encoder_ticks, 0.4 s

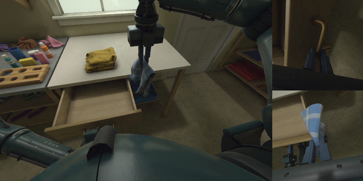R joints 108 35 -90 98 -74 98 64, 450 -133 995, 0 0 -100, 0 -100 0, 12. L joints 68 29 -127 135 1 -98 32, 321 110 716, 71 -1 -71, -71 0 -71, 12. Torso joints 301. Base. Head -14 49. Camera 106 -18 1226, 64 -16 -75, -24 -97 0
3274,2448,1024,3165,1205,3164,2777,12,2816,2384,602,3582,2065,937,2409,12,301,0,0,2048,1892,2600

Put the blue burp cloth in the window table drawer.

3228,2463,1000,3155,1156,3125,2744,6,2817,2384,601,3592,2066,928,2406,0,301,0,0,2048,1891,2600
